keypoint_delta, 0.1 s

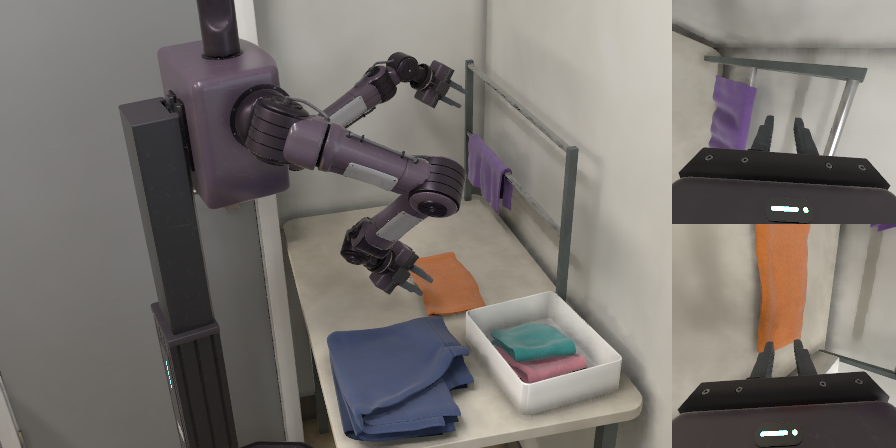R 135 1002 1544, 69 68 24, 64 -73 22, 28. L 285 721 2018, 75 56 34, 51 -83 23, 29. Base. Camera 1081, -3 47 88, 100 7 0

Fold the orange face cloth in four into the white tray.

R502495507472530489526476499 L500500500 B500500500
